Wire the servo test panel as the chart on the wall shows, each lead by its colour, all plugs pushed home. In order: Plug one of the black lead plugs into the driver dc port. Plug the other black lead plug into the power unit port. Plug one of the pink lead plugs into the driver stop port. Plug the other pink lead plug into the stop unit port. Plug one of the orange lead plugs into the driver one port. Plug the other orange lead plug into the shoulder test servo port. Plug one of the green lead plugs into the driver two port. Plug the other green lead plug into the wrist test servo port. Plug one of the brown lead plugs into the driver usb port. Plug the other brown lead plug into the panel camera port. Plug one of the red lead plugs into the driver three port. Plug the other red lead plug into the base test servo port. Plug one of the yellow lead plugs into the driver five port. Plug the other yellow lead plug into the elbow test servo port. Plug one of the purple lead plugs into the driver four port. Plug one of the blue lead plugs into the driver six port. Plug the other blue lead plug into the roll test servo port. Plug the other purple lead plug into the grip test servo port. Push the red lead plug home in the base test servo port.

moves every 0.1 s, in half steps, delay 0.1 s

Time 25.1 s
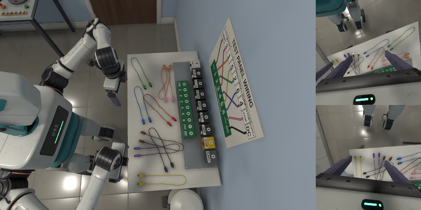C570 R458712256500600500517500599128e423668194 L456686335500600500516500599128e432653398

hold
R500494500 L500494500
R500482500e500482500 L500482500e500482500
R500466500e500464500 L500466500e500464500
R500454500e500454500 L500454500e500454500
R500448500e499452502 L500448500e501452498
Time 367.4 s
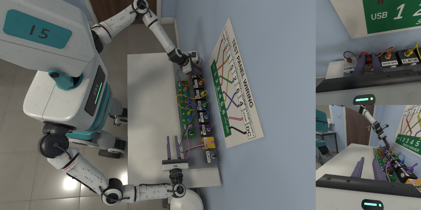C570 R518737290495517598600500505033e449704226 L571746400571571504506500400024e476663443

L471464497
L459448498
L448434498e461476532
L440430498e453476536
L430434497e449484535
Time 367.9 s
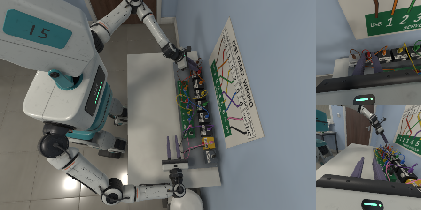C570 R518737290495517598600500505033e449704226 L561733400571570504505500400024e469659450

L421440496
L415448497
L420454496
L438468497
L461480498
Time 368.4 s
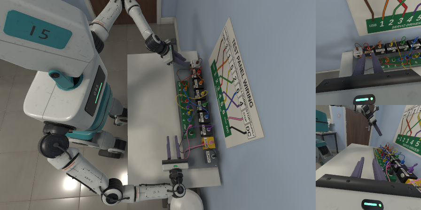C570 R518736290495517598600500505033e449705226 L540718399571570504505500400024e454658459

L482490498
hold
hold
hold
hold
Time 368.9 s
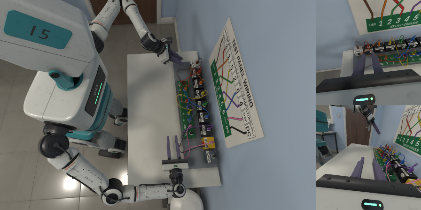C570 R518737290495517598600500505033e449705226 L536716398571571504505500400024e451659460

hold
hold
hold
hold
hold
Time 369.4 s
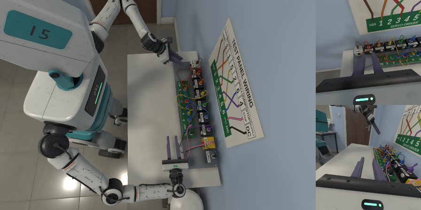C570 R518737290495517598600500505033e449705226 L536716398571571504506500400024e451658460

done
